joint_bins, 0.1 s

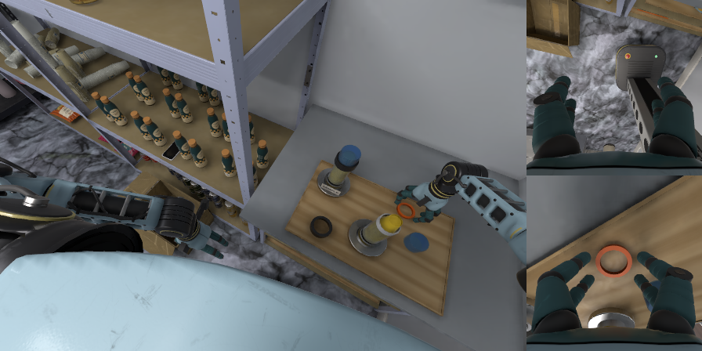R joints 55 39 -79 47 -102 63 -43, 532 -377 40, 0 0 -100, -63 -78 0, 61, tips 19 -39 131, 19 38 131, -19 38 131, -19 -38 131. L joints 21 76 -82 138 32 -67 164, 199 238 82, 0 0 -100, 0 -100 0, 112, tips 19 66 131, 19 -66 131, -19 -66 131, -19 66 131. Torso joints 894. Base. Camera 117 21 727, 48 16 -86, 31 -95 0

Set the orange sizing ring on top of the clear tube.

128 126 128 124 128 127 126 139 128 128 128 128 128 128 128 128 128 128 128 128 128 128 128 128 128 128 128 255 128 128 128 128 128 128 128 128 128 128 128 128 128 128 128 128
